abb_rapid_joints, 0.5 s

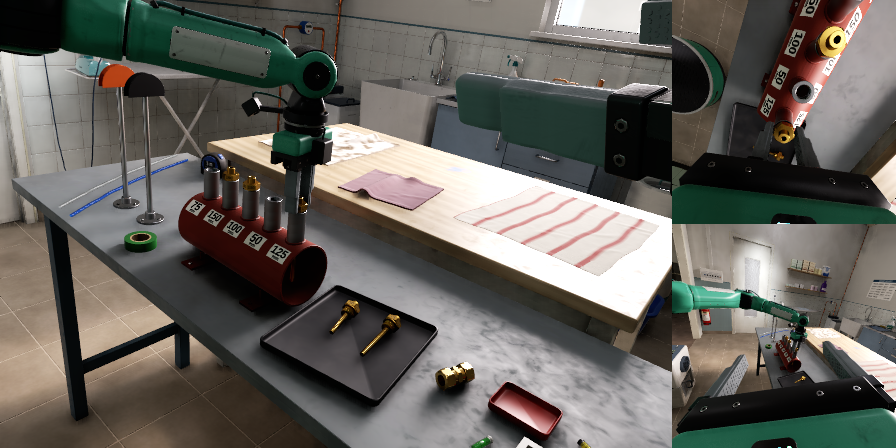R joints 37 25 -14 128 -88 65 -36, 480 -51 1282, 15 99 -7, 94 -12 33, 110. L joints 87 53 -96 72 91 -82 135, 683 461 990, 0 0 -100, 90 44 0, 30. Torso joints 711. Camera 247 -172 1291, 58 71 -40, 80 -60 11
T_ROB_R: MoveAbsJ [37.4,25.2,-14.3,127.9,-87.7,65.1,-35.7], vmax, fine, tool0;
T_ROB_R: g_MoveTo 110.0;
T_ROB_L: MoveAbsJ [86.9,53.1,-95.7,71.7,90.7,-81.6,134.6], vmax, fine, tool0;
T_ROB_L: g_MoveTo 29.9;
Set_torso [710.9];

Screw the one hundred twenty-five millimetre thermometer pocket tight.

T_ROB_R: MoveAbsJ [36.5,25.3,-14.4,127.9,-87.7,64.9,-36.5], vmax, fine, tool0;
T_ROB_L: MoveAbsJ [85.2,53.0,-93.7,71.3,89.5,-81.9,91.7], vmax, fine, tool0;
T_ROB_L: g_MoveTo 0.0;
Set_torso [716.7];
